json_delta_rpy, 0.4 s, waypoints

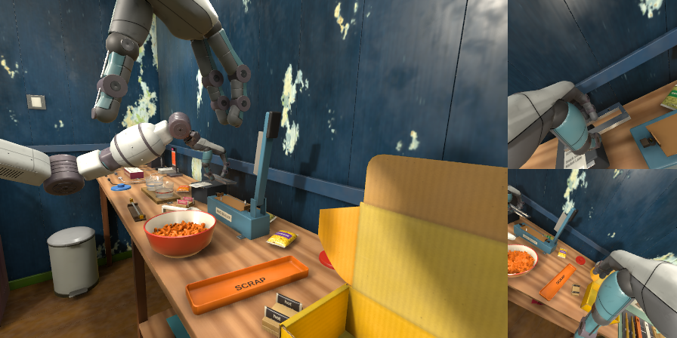R 577 -352 359, 0 0 -100, 100 0 0, 119, tips 21 -14 152, 30 130 154, 6 130 155. L 961 264 128, 15 -3 -99, -98 -10 -14, 35, tips 22 -31 152, 32 -78 152, 9 -95 156. Base. Camera 472 -652 345, 58 79 -18, 81 -59 2

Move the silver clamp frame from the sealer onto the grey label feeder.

{"right": {"position": {"x": -0.1, "y": -0.1, "z": 0.1}, "thumb": {"thumb_x": -0.1, "thumb_y": 0.1, "thumb_z": 0.0}}, "left": {"position": {"x": 17.9, "y": 76.1, "z": -1.2}, "rotation": {"roll": -1.0, "pitch": -3.0, "yaw": 2.3}, "grip": 0.17, "thumb": {"thumb_x": -0.1, "thumb_y": -17.0, "thumb_z": -4.0}, "index": {"index_x": 0.0, "index_y": 0.3, "index_z": -0.1}, "middle": {"middle_x": -0.3, "middle_y": 18.8, "middle_z": -6.2}}, "base": {"forward": 0.1, "left": -0.1, "turn_left": 0.0}}
